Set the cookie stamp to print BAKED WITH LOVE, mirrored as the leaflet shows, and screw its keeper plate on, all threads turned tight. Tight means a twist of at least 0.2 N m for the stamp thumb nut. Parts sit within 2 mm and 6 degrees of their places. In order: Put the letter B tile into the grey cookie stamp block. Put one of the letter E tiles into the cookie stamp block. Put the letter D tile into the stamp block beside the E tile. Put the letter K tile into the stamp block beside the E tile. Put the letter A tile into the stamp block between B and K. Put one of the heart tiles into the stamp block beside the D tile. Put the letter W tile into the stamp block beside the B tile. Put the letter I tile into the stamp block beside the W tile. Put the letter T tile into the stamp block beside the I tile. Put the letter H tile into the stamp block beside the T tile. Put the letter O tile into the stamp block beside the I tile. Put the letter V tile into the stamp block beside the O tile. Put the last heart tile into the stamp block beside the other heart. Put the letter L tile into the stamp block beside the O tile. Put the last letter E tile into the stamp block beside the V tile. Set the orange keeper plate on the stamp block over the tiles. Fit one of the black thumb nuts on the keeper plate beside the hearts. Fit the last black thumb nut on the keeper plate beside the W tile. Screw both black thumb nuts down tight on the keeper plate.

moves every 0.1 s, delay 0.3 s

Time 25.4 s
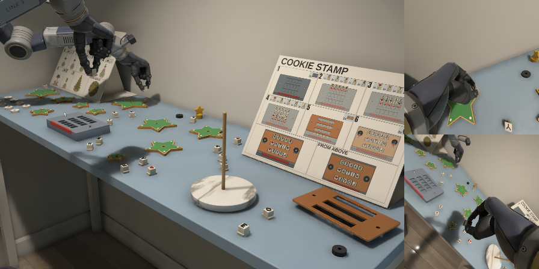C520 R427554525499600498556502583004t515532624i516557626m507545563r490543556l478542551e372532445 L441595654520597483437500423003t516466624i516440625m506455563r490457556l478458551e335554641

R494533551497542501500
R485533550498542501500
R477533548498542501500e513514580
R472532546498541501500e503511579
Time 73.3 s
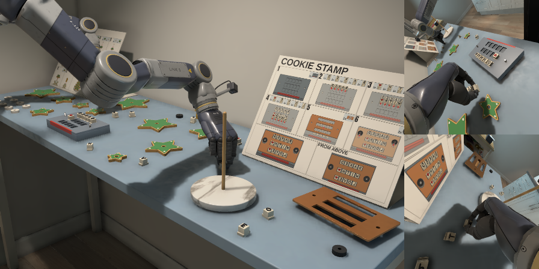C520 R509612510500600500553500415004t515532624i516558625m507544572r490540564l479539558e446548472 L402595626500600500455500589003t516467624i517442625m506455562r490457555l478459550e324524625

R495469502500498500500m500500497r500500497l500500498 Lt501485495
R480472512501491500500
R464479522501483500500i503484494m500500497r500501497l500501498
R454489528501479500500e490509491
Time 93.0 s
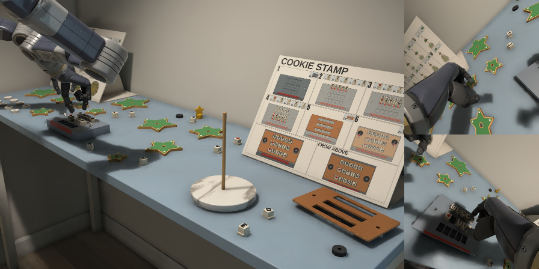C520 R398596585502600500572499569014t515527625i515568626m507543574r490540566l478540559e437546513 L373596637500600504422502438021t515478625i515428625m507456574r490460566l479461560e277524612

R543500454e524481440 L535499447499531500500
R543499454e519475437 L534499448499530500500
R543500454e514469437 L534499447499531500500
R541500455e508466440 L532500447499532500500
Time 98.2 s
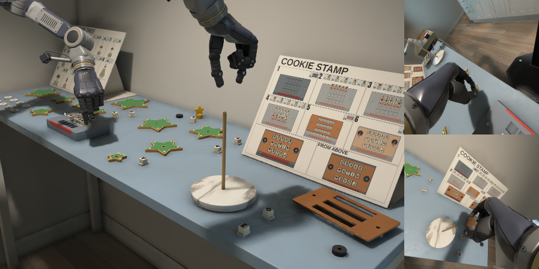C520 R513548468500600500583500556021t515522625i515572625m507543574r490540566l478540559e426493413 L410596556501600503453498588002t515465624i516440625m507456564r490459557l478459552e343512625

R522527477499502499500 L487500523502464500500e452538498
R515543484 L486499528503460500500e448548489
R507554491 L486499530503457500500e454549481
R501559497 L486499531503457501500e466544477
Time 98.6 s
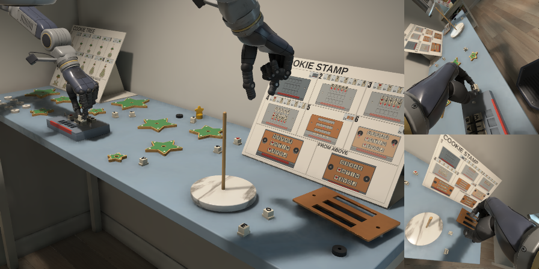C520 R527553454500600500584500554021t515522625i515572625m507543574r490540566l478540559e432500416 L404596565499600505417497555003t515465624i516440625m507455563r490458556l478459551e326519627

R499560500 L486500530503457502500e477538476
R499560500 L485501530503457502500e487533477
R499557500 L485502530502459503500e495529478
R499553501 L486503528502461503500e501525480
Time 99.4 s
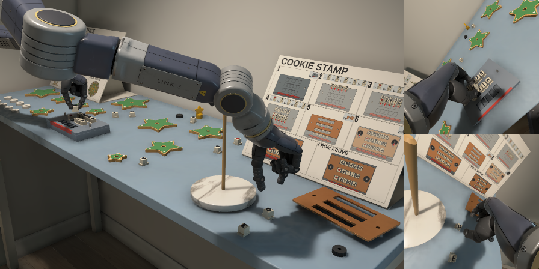C520 R530602451500600500585500553021t515522625i515572625m507543574r490540566l478540559e436528427 L393596590490599503420494440003t515465624i516440625m507455563r490458556l478459551e307548610

L498501500
hold
hold
hold
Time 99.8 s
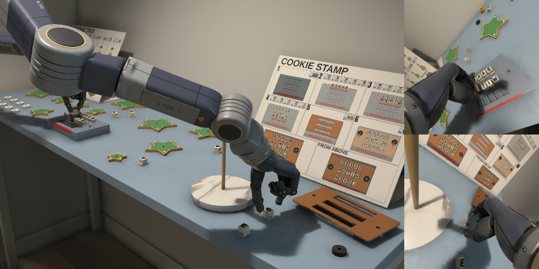C520 R530609451500600499585500553021t515522625i515572625m507543574r490540566l478540559e436531429 L392600592488599503428493431003t515465624i516440625m507455563r490458556l478459551e307550608

R499498500
R499497501
hold
hold
hold
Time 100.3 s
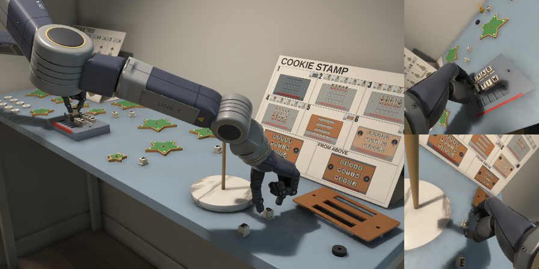C520 R530609451500600499585500553021t515522625i515572625m507543574r490540566l478540559e436531429 L392600592488599503428493431003t515465624i516440625m507455563r490458556l478459551e307550608

R498506499t500507500i499496500 L496502499501498499500
R498512499501501501500 L495506499502497498500
R498510500t500507500i500495500 L496508499
R498504500t500505500i500495500 L498509499
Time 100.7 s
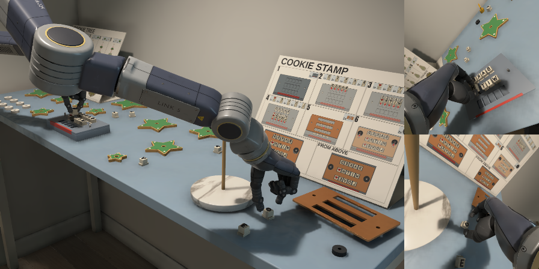C520 R530609451500600499585500553019t515523625i515571625m507543574r490540566l478540559e437531430 L391600592488599504428494430003t515465624i516440625m507455563r490458556l478459551e307550607

Rt500505500i500495500 L498508500
Rt500504500i500495500 L499507500
Rt500505500i501495500 L501504500
Rt500505500i501495500 L502501500500500499500
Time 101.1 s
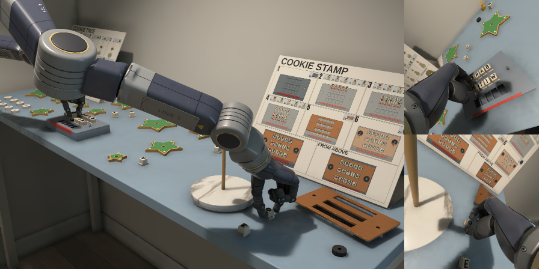C520 R530612451499600500585500553008t515531625i515565625m507543574r490540566l478540559e437533432 L391604592489599505429496429003t515465624i516440625m507455563r490458556l478459551e306551606

Rt500502499i500498499 L499501501499499494500
Rt501507497i501492497m500500499r500500499 L496502501498499490500
Rt501514495i502486495m500500497r500500497l501500498 L495503501498500491500
Rt502518494i503484494 L496503500499500495500
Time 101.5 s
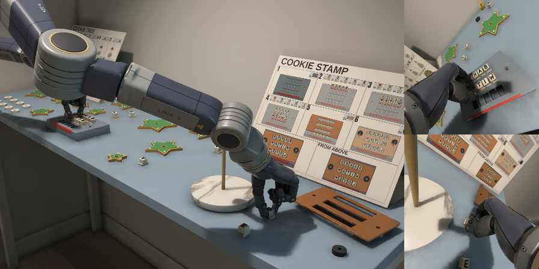C520 R530612451500600500585500553004t515534625i516562626m507543574r490540566l478540559e437533432 L391605592493600504430498429003t515466624i516440625m507455563r490458556l478459551e305551606

R499497500m500500497r500500497l501501497 L497502499499500498500
R499495500m500500497r500500497
R499488500m500500497r500500497l500500498
R498482500m500500497r500500497l500500498
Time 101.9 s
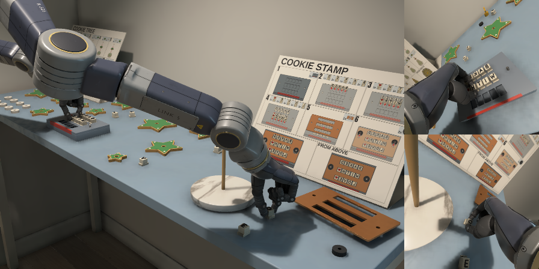C520 R529612451500600500585500553002t515535624i516560625m507544571r490540563l479540557e437533431 L391606592502600502430502429003t515465624i516440625m507455563r490458556l478459551e299550605

R498486500
Rm500500497r500501497l500501498 Lt504484495
L499501500
Rt502516494m500500497l500501498
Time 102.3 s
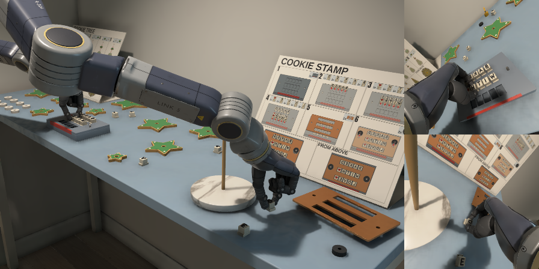C520 R529607451500600500585500553002t515535624i516560625m507544568r490540560l479540554e436530429 L391606592502600502430502429003t515465624i516440625m507455563r490458556l478459551e299550606

R499497500r499501499l500501498 Lt502488496i502513495
R499486500 L498501499t501496499i501504499
R499473500m500501498r500501499 Lt500501500i500499500
R499459500e497476485 L498500499t500502500i500498500
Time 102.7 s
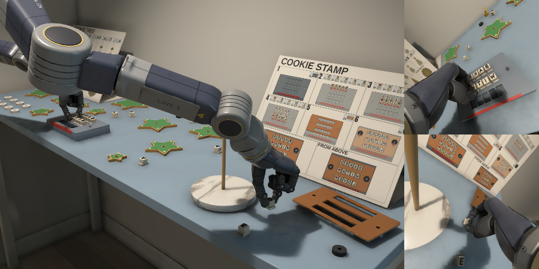C520 R529607451499600500585500553002t515535624i516561625m507544565r490541557l478541552e436530429 L391606592501600502430502429003t515465624i516440625m507455563r490458556l478459551e299550606

R498449500e498469483 L497498499t500504500i499497500
R498442500r499502499e498467485 L498494499t500505500i499497500
R498440500e498468488 L498488500t500505500i500496500m500502503r500500503l500500503
R499439500e499469491 L499483500t500504500m500501504r500501504l500501503
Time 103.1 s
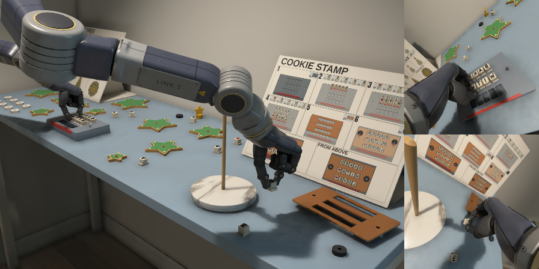C520 R530590451500600500585500553003t515535624i516561625m507545562r490542556l478542551e435521422 L390606592501600501430502429007t515468624i515437626m507455563r490458556l478459551e299550606

R498440501500499500500e499468493 L498480502m499501508r500502507l501502506
R491442507500497500500e497468493 L491482509
R482448515501494500500e492473492 L482485519i500501500m500500503r500499503l500500503
R470463526501489500500 L471491529m500500502r500500502l500500502
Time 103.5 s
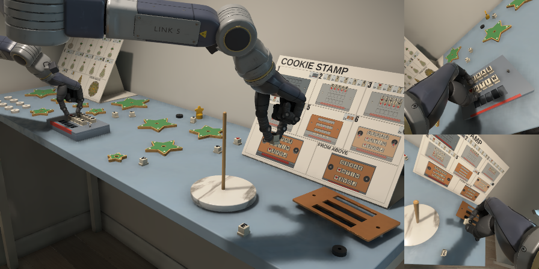C520 R529564451500600500585500553003t515535624i516561625m507545562r489543556l478542551e433507418 L390599592501600501430502429013t515473624i515433626m507457568r490459561l478460555e299549607

R460479535501486500500 L464497535m500500502r500500502e457464504
R455492539501484500500 L467500531e462466501
R455498540502484500500 L476500524m500500502l501500501e473475499
R456500541502484500500 L487499513e486487499
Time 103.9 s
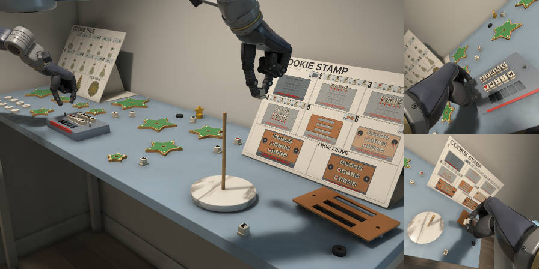C520 R518548462500600501576499565003t515535624i516561625m507545562r489543556l478542551e428499414 L379595604501600502430502429013t515473624i515433626m506457572r490459565l478461559e285537609

R456500541502483500500 Lr500501501e495495500
R456500540502483501500 Lm500499501
R455500540502483501500e498503499
R454500540501484500500e503501502
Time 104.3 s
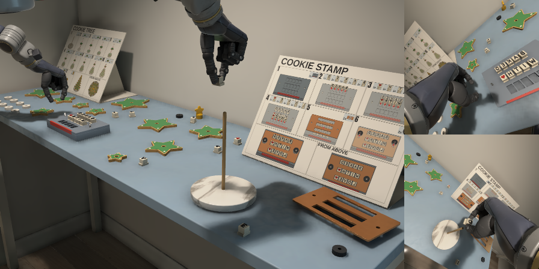C520 R499548480501600502558498581003t515535624i516561625m507545562r489543556l478542551e422500411 L373595610502600501430502429013t515473624i515433626m506457574r490459566l479461559e277530609

R455499540501484500500e506502503
R455499541502483501500e511502506
R455499541502483501500e515501508
R455500540502484501500e518501510
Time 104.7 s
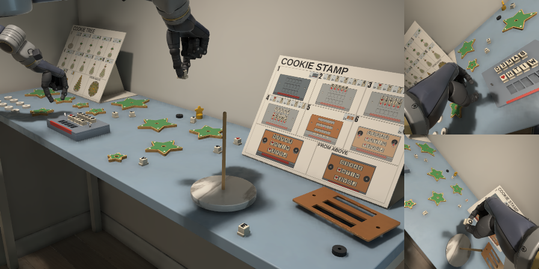C520 R482548495500600503539497592003t515535624i516561625m507545562r489543556l478542551e422500411 L373596610501600501430502429013t515473624i515433626m506456575r490460566l479461559e277531609

R455500540501484501500e523500513
R456499540501484500500e527500517 L499499500
R455500540502484501500e530501522
R455499540502483501500e534500529
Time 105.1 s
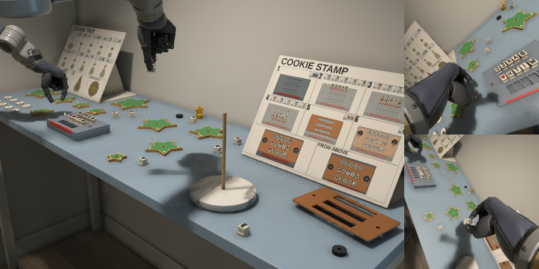C520 R460548516497600505512495599003t515535624i516561625m507545562r489543556l478542551e431500416 L373595610501600502430502429013t515473624i515433626m506456575r490460566l479461559e277531609

R455499540501483501500e538498536
R455500540501484501500e538497542 Le500503500
R455499540502484501500e536497548
R455499540502484501500
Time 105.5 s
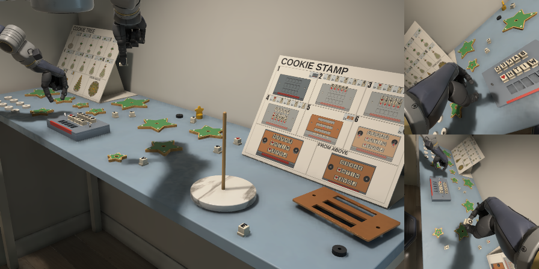C520 R441548534495600505486494599003t515535624i516561625m507545562r489543556l478542551e446500428 L373595610501600502430502429013t515473624i515433626m506456575r490460566l479461559e277531609

R455500540501484501500
R456499540501484501500e524501565
R456499540501484501500t503516495e518499567
R455501539501484501500e510502570
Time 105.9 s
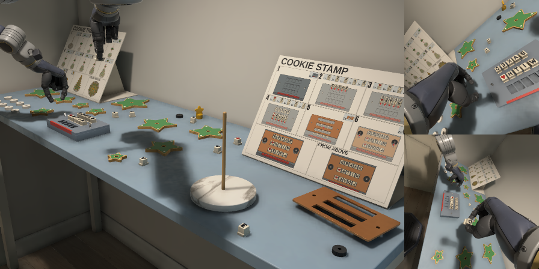C520 R424548549493600505466492594003t515535624i516561625m507545562r489543556l478542551e458499445 L373595610501600501430502429013t515473624i515433626m506456575r490460566l479461559e277531609

R455503539502484501500e503507568
R459512537502485501500e496513563
R465527531501487501500e492521552
R478543519501492501500e491529532
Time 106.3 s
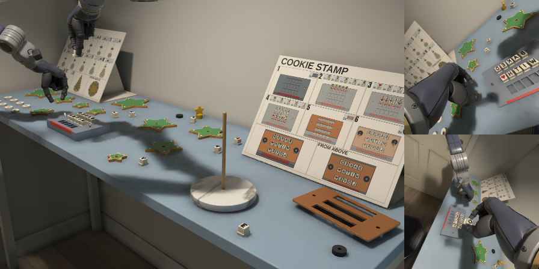C520 R405548567490599503444491582003t516535624i516560625m507545562r489543556l478542551e466499475 L373595610501600501430502429013t515473624i515433626m506456575r490460566l479461559e277531609

R490554507501497501500e492533513
R498559500501499500500e493534502
R501559498e492534499
R501557498e491533498
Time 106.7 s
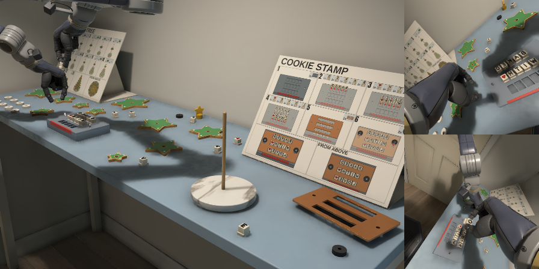C520 R391566579488599502431490572003t516535624i516560625m507545562r489543556l478542551e462510498 L373595611502600501430502429013t515473624i515433626m506456575r490460566l479461559e277531609

R500553499e490531498
R500543499e490526498
R500532498e492518499
R500517498
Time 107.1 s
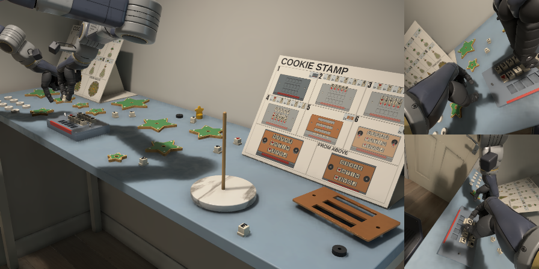C520 R392591579488599503431490572003t517535624i516560625m507545562r489543556l478542551e459525498 L373595610501600501430502429013t515473624i515433626m506456575r490460566l479461559e277531608

hold
hold
hold
hold
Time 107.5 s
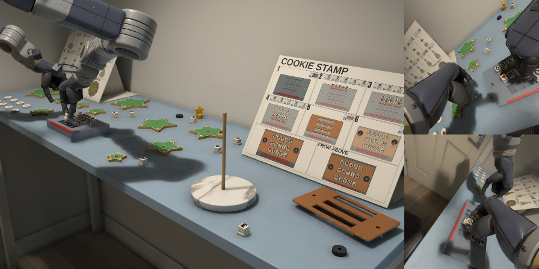C520 R392600579488599503431490572003t517535624i516560625m507545562r489543556l478542551e456529498 L373595610502600501430502429013t515473624i515433626m506456575r490460566l479461559e277531608

hold
R500500498 L501500498
hold
R500500498
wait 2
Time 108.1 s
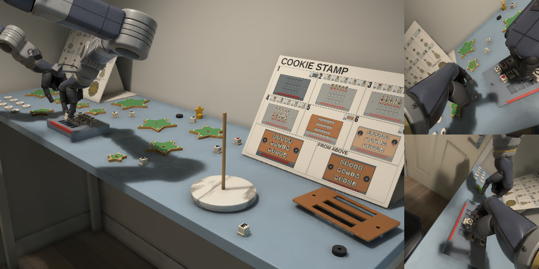C520 R392600579488599503431490572003t517535624i516560625m507545562r489543556l478542551e456529498 L373596610502600501430502429013t515473624i515433626m506456575r490460566l479461559e277531608

R501502499 Lt500504501i499496500
R501505499501501499500 Lt500505501i499495500
R501508499 Li500496500
R500509498 Lt500502500
R500508499
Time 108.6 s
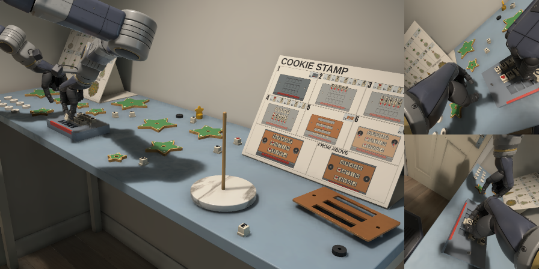C520 R392601579489599504432490572003t517535624i516560625m507545562r489543556l478542551e456530497 L373596610502600501430502429018t515476625i515430626m506456575r490460566l479461559e277531609

R501506499
R502503499
R503501499
R500501499499500495500
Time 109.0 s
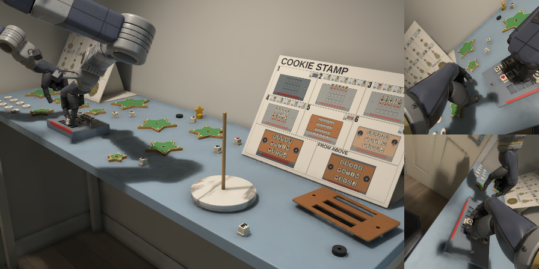C520 R392605579489599504432490572003t517535624i516560625m507545562r489543556l478542551e455532497 L373596610502600501430502429020t515478625i515429626m506456575r490460566l479461559e277531609

R497502499498500491500
R496503499499500491500e501486519
R497503499499500494500e499492513
R498502499
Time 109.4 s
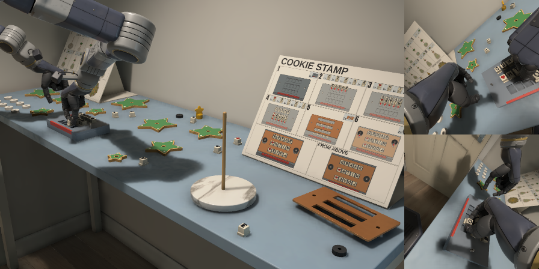C520 R393605579494600503431494572003t517535624i516561625m507545562r489543556l478542551e455531498 L373596610501600501430502429020t515478625i515429626m506456575r490460566l479461559e277531609

R499500499t501516494
hold
hold
R499499500t501512496i502488496
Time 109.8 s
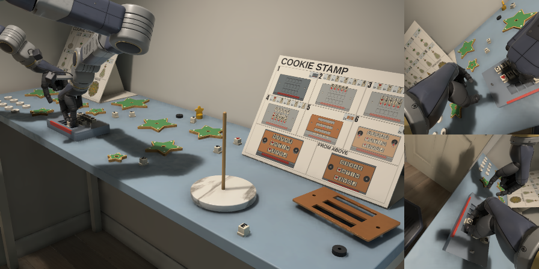C520 R392607579501600501431500573003t516535624i516561625m507545562r489543556l478542551e455528504 L373596610502600501430502429020t515478625i515429626m506456575r490460566l479461559e277531609

R498499500t500504499i500496499
R498499500t500499500i500501500
R498497500t500498500i499502500
R499493500t500498500i500504500
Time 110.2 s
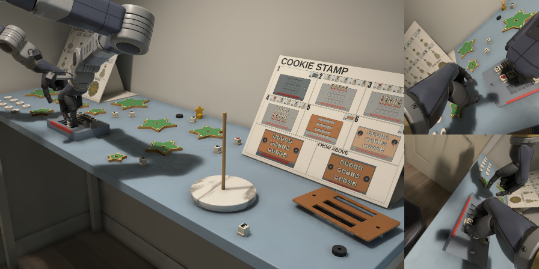C520 R392606579501600501431500573003t516535624i516561625m507545562r489543556l478542551e455528504 L373596610502600501430502429020t515478625i515429626m506456575r490460566l479461559e277531608

R499488499t500497500i500505500
R500483499t500490500i500509500m500499505r500498504l501498503
R502480499i499506500m500499506r500499503l500499503e506487500 L501499497
R512482499501504499500t499493500i499504500m500500506r500498506l500499504 L508499489
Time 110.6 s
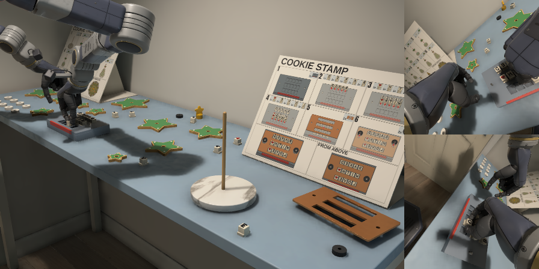C520 R392604580501600501431500573009t516531625i516565625m507545562r489543556l478542551e456526504 L373596610502600501430502429020t515478625i515429626m506456575r490460566l479461559e277531608

R524486499501509499500m499500506l500499502 L518499479
R540492499501514499500m499500506r500500504l501498504 L528499469e536528503
R553497500501518498500m500500502r500500502 L536499461e548534501
R559500500502520497500m500500502r500500502l501499503 L540499456500501500500
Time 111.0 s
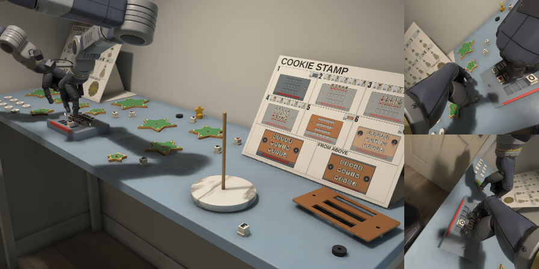C520 R397596580502600502436500577021t515522625i515571625m507544570r490541562l478540555e459522501 L377595606502600501430502429020t515478625i515429626m506456575r490460566l479461559e282536609

R560500500502521497500r500500502 L542500454
R560500500501521497500r500500502e503500478 L542500453
R559500501501521496500e502499484 L540499453e559529474
R556500501501520496500r500499501 L538499456e553522472
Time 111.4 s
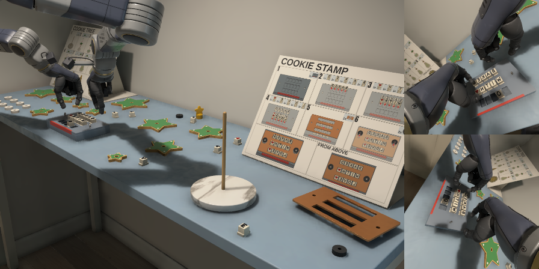C520 R422596580506600503461499592021t515522625i515572625m506543573r490541565l479539559e462521488 L394595588502600501429502429020t515478625i515429626m506456575r490460566l479461559e304551606

R552500500500518497500 L536500459500501500500e549515471
R551499498500518497500 L535501459e550506477
R553499495500519496500 L536500458e553496483
R553500490500520496500 L539499457500501499500e555491481
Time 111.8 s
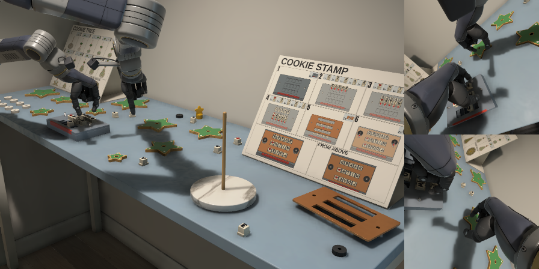C520 R447596581511599501490500599021t515522625i515572625m506543574r490540566l479539559e462521482 L411595569500600501429501429020t515478625i515429626m506456575r490460566l479461559e328562594

R555499485500520497500 L541498455e554488476
R555499481500520497500 L541498453e553484473
R556499479499521496500 L541498453499501499500e550479470
R555499479498521496500 L542498454e546476466
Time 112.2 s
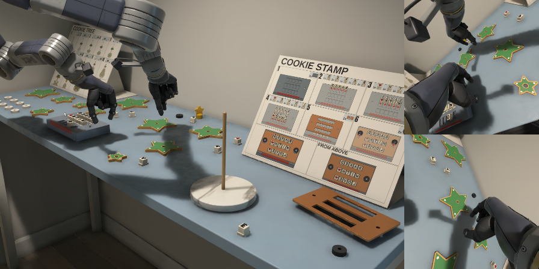C520 R471596576515599497520500598021t515522625i515572625m506543574r490540566l479539559e462522477 L428596551500600501429501430020t515478625i515429626m506456575r490460566l479461559e352559584

R555499479498520497500 L542499454e542474460
R555499480499520497500 L539505457e534475457
R554499480498521496500 L534515462e525477456
R550505481498519497500 L524523474e514485463
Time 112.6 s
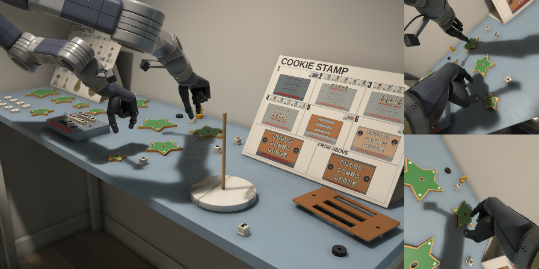C520 R497596567517598490549500587021t515522625i515572625m506543574r490540566l479539559e462522475 L446596531499600501429500430020t515478625i515429626m506456575r490460566l479461559e372549568

R544516484498516497500 L511526489499501498500
R530525489499512498500 L503521499
R512528496 L500510502500501499500
R501522500
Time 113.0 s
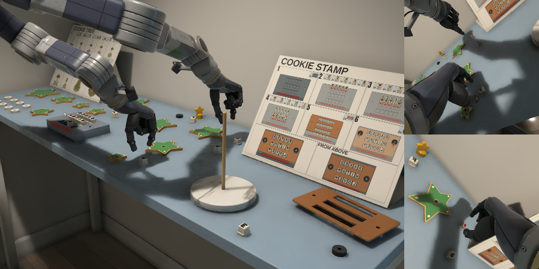C520 R519599558517597482572500570021t515522625i515572625m506543574r490540566l479539559e462523480 L456606519499600501428500430020t515478625i515429626m506456575r490460566l479461559e379543553

R498510500
R498501499500500499500
hold
hold
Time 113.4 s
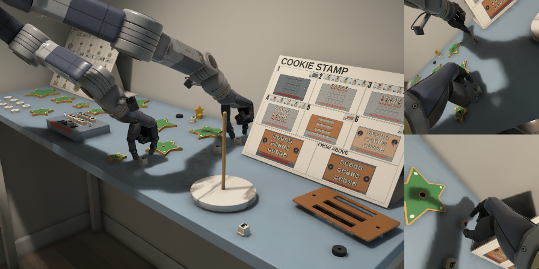C520 R523609557516597481575500566021t515522625i515572625m506543574r490540566l479539559e459528485 L457608519500600501428500431020t515478625i515429626m506456575r490460566l479461559e378543552

R498499501
hold
R497499502 L498499501
hold
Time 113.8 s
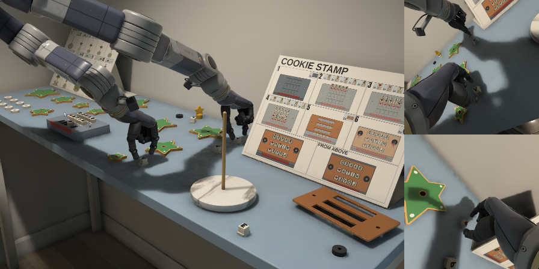C520 R523608556517597481575500566021t515522625i515572625m506543574r490540566l479539559e459528485 L457608519500600501428501431020t515478625i515429626m506456575r490460566l479461559e379543552

R497499501 L498499501
hold
hold
Rt500502500 L498500500t501497500i500502500
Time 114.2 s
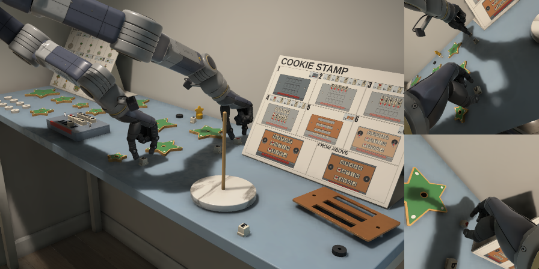C520 R523609557517597481575500566021t515522625i515572625m506543574r490540566l479539559e459528485 L457608519500600501428501431020t515478625i515429626m506456575r490460566l479461559e378543553

R499505499t500506500i500496500 L498506500499500500500t501493500i500506500
R499510499499499499500 L498512500499499500500
R498509499t500505500i500496500 L498510499t500494500i500506500
R498504499t500505500i500496500 L498504499t499495500i500506500
R499500499500500500500t500505500i500496500 Lt499495500i500507500
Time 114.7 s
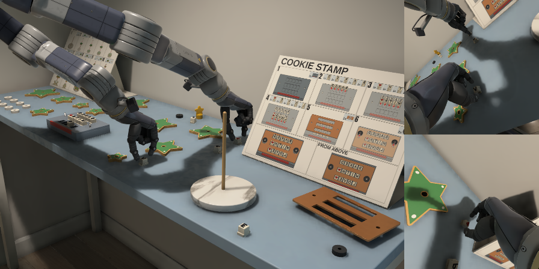C520 R523611557517597481575500567015t515526625i515569625m506543574r490540566l479539559e459530486 L456611519500600500428500431013t515472625i515433626m506456575r490460566l479461559e378544552

Rt500505500i500495500 Lt500494500i501507500
Rt500505500i500495500 Lt500496500
Rt500505500i500495500 Lt501493497i501508497m500500499r500500499
Rt500505500i501495500 Lt502487495i502514494m500500497r500500497l500500497
